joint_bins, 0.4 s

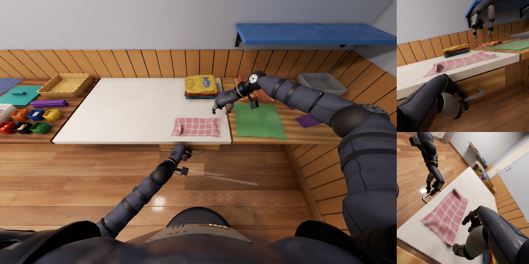R joints 79 36 -88 74 115 -55 -67, 610 -116 891, 15 5 -99, -1 100 5, 32, tips 15 14 125, 15 79 126, 7 44 74, -10 40 66, -22 40 60. L joints -6 23 -36 108 -13 -28 61, 458 46 732, 33 -48 -81, -93 0 -37, 0, tips 15 -37 124, 16 -57 126, 7 -45 63, -10 -43 56, -22 -42 51. Torso joints 674. Base. Head 0 53. Camera 125 0 1377, 60 0 -80, 0 -100 0

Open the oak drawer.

128 128 128 128 128 128 128 86 128 128 128 128 128 128 128 128 128 128 128 128 128 128 128 123 128 129 132 125 128 128 0 128 128 128 128 128 128 128 128 128 128 128 128 128 128 128 128 128 128 128 128 128
